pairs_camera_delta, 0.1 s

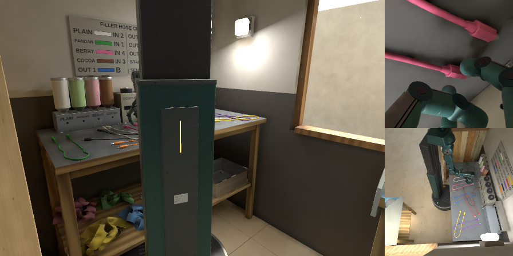R -302 -31 1195, -34 81 47, -72 -55 42, 33, tips 0 29 107, 20 12 152, -20 11 152. Base. Camera 298, 1 -97 -25

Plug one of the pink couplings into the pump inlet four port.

position x=+0 y=+11 z=+2 rotation rx=+0.1 ry=+0.0 rz=+0.0 grip=+1 thumb thumb_x=+0 thumb_y=+0 thumb_z=+0 index index_x=+0 index_y=+0 index_z=+0 middle middle_x=+0 middle_y=+0 middle_z=+0
